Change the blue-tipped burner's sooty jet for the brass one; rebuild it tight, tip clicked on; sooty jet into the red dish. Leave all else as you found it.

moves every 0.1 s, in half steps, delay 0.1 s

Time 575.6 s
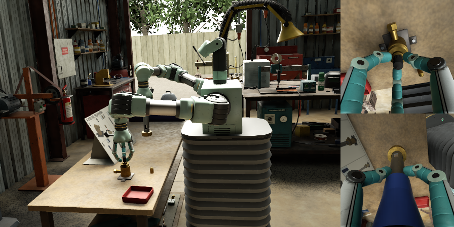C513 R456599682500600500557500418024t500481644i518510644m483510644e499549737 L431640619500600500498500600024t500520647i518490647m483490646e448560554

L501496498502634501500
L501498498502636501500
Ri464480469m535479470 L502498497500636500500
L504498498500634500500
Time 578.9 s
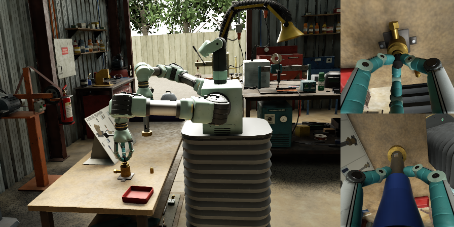C513 R456599682500600500557500418024t500481644i517510644m483510644e499549737 L432640619501600500469500595011t500514646i511492646m490493646e448562554

L499498497499366502500
L499498497499366502500
L498498496500366500500
L498498496500366500500
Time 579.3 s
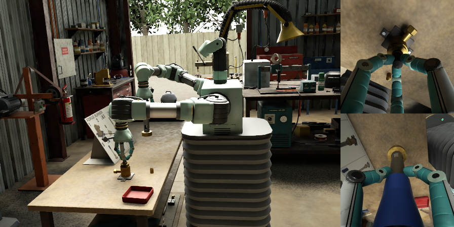C513 R456599682500600500557500418024t500481644i517510644m483510644e499549737 L432639620500600500409500542011t500514646i511492646m490493646e448565553

L498498496499366502500
L499498494499366502500i482514487m517514487
L499498494499366502500
L499498494500366500500
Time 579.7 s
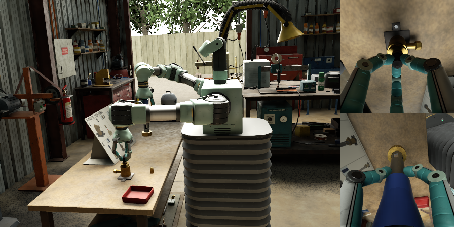C513 R456599682500600500557500418024t500481644i517510644m483510644e499549736 L432639620500600500407500462011t500514646i511492646m490492646e448570552

L499498494500366500500
L500498493500366500500
L502498494500366500500
L502498494500364500500
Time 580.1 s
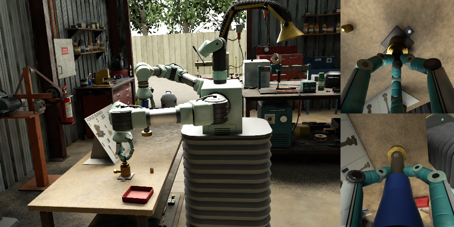C513 R456599682500600500557500418024t500481644i517510644m483510644e499549736 L431639620500600500465500406011t500514646i511492646m490492646e448575551

L502498494500364500500
L502498494500374500500
L503498495500412500500
Lt499484491m516515487
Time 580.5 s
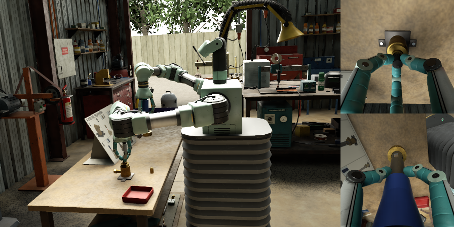C513 R456599682500600500557500418024t500481644i517510644m483510644e499549736 L431639620500600500545500410011t500514646i511493646m490493646e448581551

hold
L503498495500498500500
hold
hold
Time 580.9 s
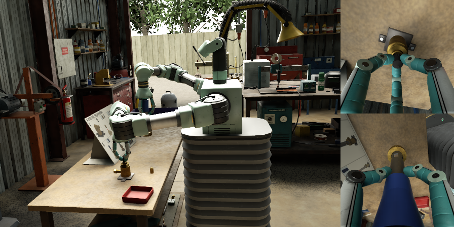C513 R456599682500600500557500418024t500481644i517510644m483510644e499549736 L431639620500600500561500421011t500514646i511493646m490493646e448582551

L503498495498504499500t499487494i486511491m513511491
L505498496498506499500t500496498i495504497m504504497
L505498496500512500500t500501500i501500500m499500500
L503498495500522500500t500502500i502499500m498499500
L503498495500558500500t500503500i503499500m498499500
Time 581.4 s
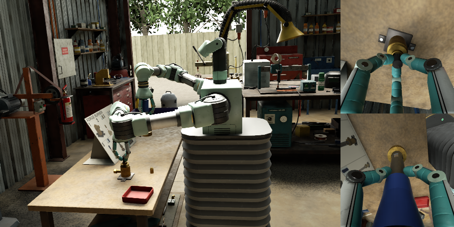C513 R456599682500600500557500418024t500481644i517510644m483510644e499549736 L431639620500600500559500419013t500515647i512492646m489492647e448582551

L502498497500596500500t500504500i503499500m497499500
L504496498502624501500t500502500
L503496499502634501500
L501496498502634501500i502500500m497499500
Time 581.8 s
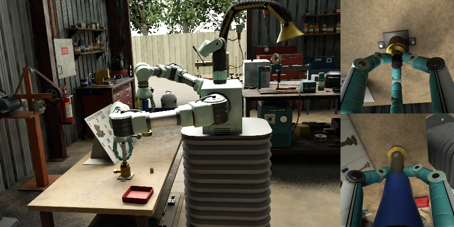C513 R456599682500600500557500418024t500481644i517510644m483510644e499549737 L431640619500600500514500401020t500519647i515490647m486491647e448578551

L501498498500634500500t500501500
L502498497500634500500
L502496497500634500500
L502496497502634501500
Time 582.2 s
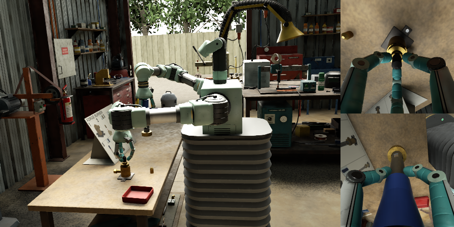C513 R456599682500600500557500418024t500481644i517510644m483510644e499549737 L431639620500600500436500423023t500520646i517490647m484490647e448572552

L501496498502634501500
L504498498500636500500
L504496498500636500500
L504498498500634500500
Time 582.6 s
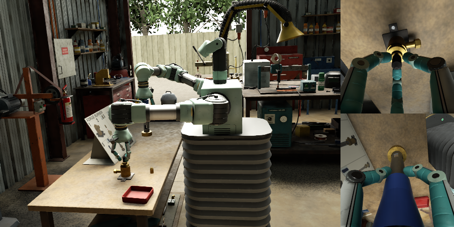C513 R456599682500600500557500418024t500481644i517510644m483510644e499549737 L431639620500600500400500495023t500520647i517490647m483490647e448567552

L501496498502634501500
L504498498502634501500
L502496497502634501500
L502498497500634500500
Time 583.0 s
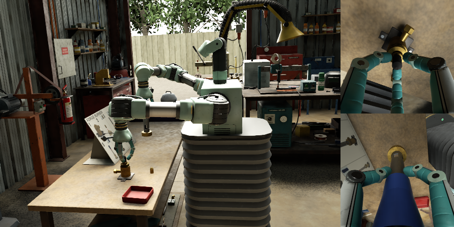C513 R456599682500600500557500418024t500481644i517510644m483510644e499549737 L431639620500600500429500571023t500520647i517490647m483490647e448563553

L501496498500636500500
L502496497500636500500
L504496498500634500500
L504498498500634500500
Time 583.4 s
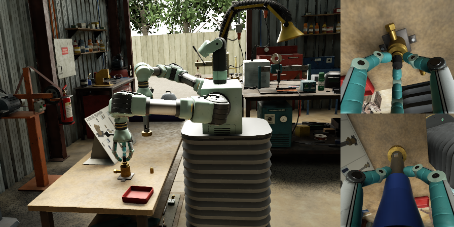C513 R456599682500600500557500418024t500481644i517510644m483510644e499549737 L431639620500600500505500600023t500520647i517490647m483490647e448559555

L502498497502634501500
L502498497500636500500
L502498497500634500500
L501496498500634500500
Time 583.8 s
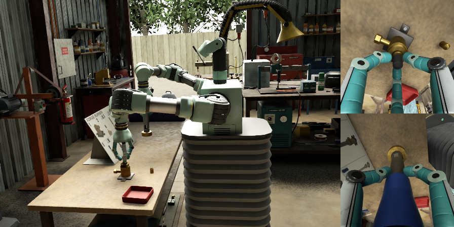C513 R456599682500600500557500418024t500481644i517510644m483510644e499549737 L431639620500600500577500564023t500520647i517490647m483490647e449557555

Rt500530480i465479470m536480470 L503496499501634498500
L504496498500636500500
L502498497500628500500
L502498497500588500500
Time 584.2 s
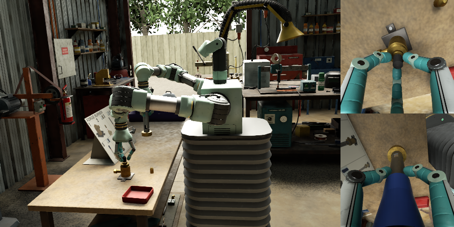C513 R456599682500600500557500418024t500481644i518510644m483510644e499549737 L431639620500600500599500486023t500520647i517490647m483490647e449554557

L502498497500544500500
hold
hold
hold
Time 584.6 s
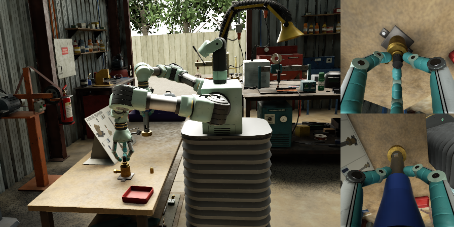C513 R456599682500600500557500418024t500481644i518510644m483510644e499549737 L431639620500600500586500449023t500520647i517490647m483490647e449553557

L502496497500498500500t500496500i496502500m504503500
L502496497500496500500t500495500i496503500
L502496497500494500500t500495500i496503500m505503500
L504496498502492501500t500495500i495503500m505503500
L504496498502486501500t500501500i499500500m505503500
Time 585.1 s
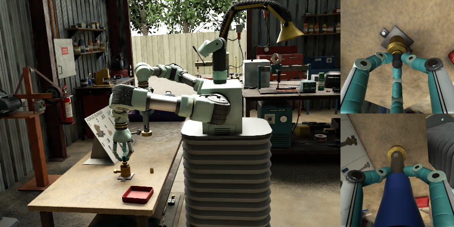C513 R456599682500600500557500418024t500481644i518510644m483510644e499549737 L431639620500600499587500451016t500516647i514492647m487492647e449553557

L501498498500474500500t500498499i497502499m502501499
L501498498500438500500t500492496i490506494m509506494
L504498498500402500500t500485493i483510489m515509489
L504498498500376500500t500484492i481510488m517511488
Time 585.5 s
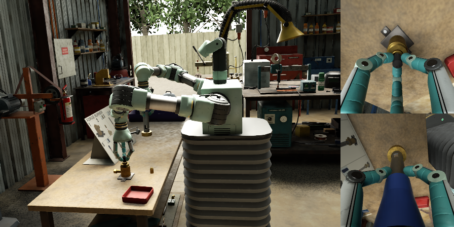C513 R456599682500600500557500418024t500481644i518510644m483510644e499549737 L431639620500600500594500466014t500516647i514493647m489493647e449554557

L504496498500368500500t500484492i480510488m518511488
L501496498500366500500t500484491i479510487m519513487
L501496498502366501500
L501496498502366501500
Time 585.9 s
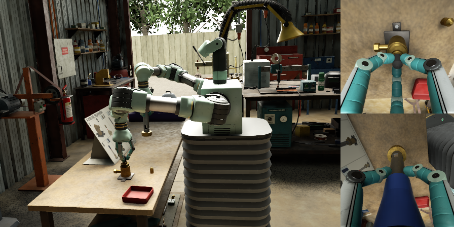C513 R456599682500600500557500418024t500481644i518510644m483510644e499549737 L431639620501600500590500543011t500514646i513494646m489493646e449556556

L501496498500366500500
L501496498500366500500
Ri464479470m535479470 L501496498500366500500
L501496498499366502500e497526493
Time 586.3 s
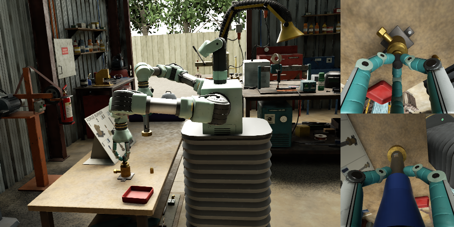C513 R456599682500600500557500418024t500481644i518510644m483510644e499549737 L431639620501600500530500595011t500514646i512493646m489493646e448558555

L501496498499366502500
L501496498499366502500
L501496498500368500500
L501496498500368500500
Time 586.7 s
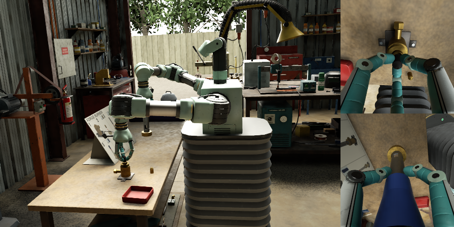C513 R456599682500600500557500418024t500481644i518510644m483510644e499549737 L431639620500600500450500587011t500514646i512493646m489493646e448562554

L499496497500366500500
L499496497499366502500
L499496497499366502500
L500496496499366502500
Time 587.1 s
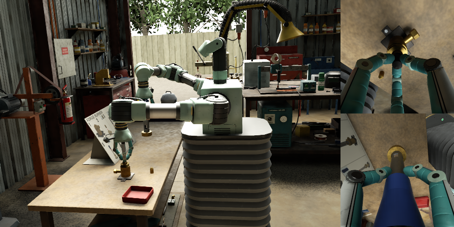C513 R456599682500600500557500418024t500481644i518510644m483510644e499549737 L431639620501600500403501523011t500514646i512493646m489493646e448566553

L500496496500366500500t500485492m518514486
L500496496500366500500
L500496496500366500500
L502496497499366502500
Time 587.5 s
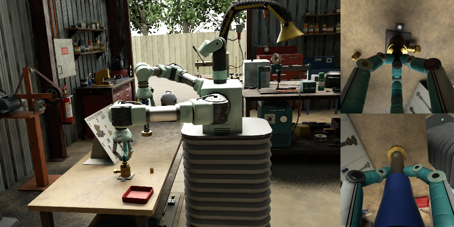C513 R456599682500600500557500418024t500481644i518510644m483510644e499549737 L431639620501600500417500444011t500514646i512493646m489493646e448571552

L502496497499366502500
L502496497500366500500
L502496497500366500500
L502496497500366500500
